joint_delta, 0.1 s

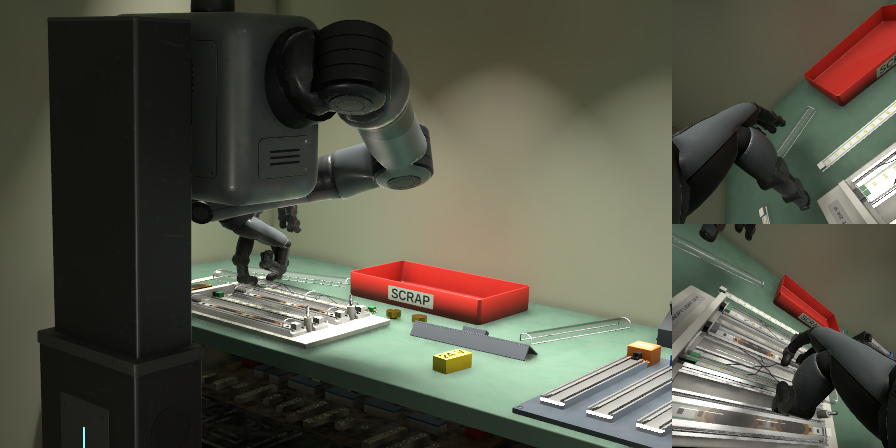R joints 69 -4 -98 94 37 -104 133, 350 194 928, 0 -3 -100, 96 -28 1, 13, tips 17 26 108, 26 65 109, 6 45 63, -13 42 57. L joints 2 28 5 114 30 -78 2, 540 362 986, 1 -1 -100, -99 11 -1, 96, tips 17 13 122, 29 -106 123, 6 -107 125, -18 -107 121. Torso joints 766. Base. Camera -889 -1035 1331, 75 64 -16, 65 -76 2

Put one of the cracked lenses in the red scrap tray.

R516502504508517498505488t503518491i498482489m500500500r500501499 L500500500500500499500500t500500500m500500500 T499 B500500500
